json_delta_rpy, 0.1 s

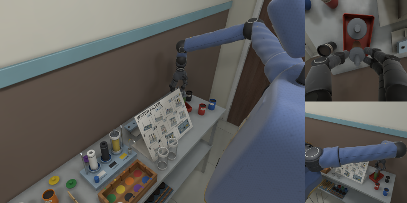R 777 -548 994, -1 0 -100, 33 94 0, 40, tips 0 -31 176, 15 31 178, -15 32 178. Base. Camera 51 558 1822, 54 -60 -58, -74 -68 2

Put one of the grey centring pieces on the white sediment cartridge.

{"arm": {"grip": 0.16}}
